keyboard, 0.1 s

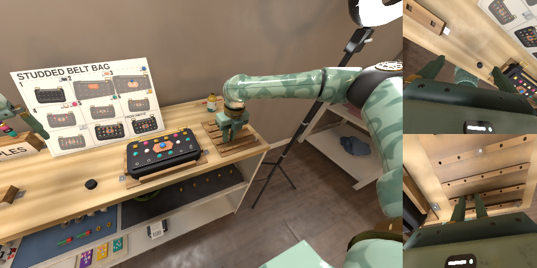R 109 411 401, 0 100 0, 93 0 36, 22. L -455 261 227, 0 100 0, 74 0 67, 110. Base. Camera 1282, 0 70 72, 100 0 0

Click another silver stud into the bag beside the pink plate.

R> f1 x15
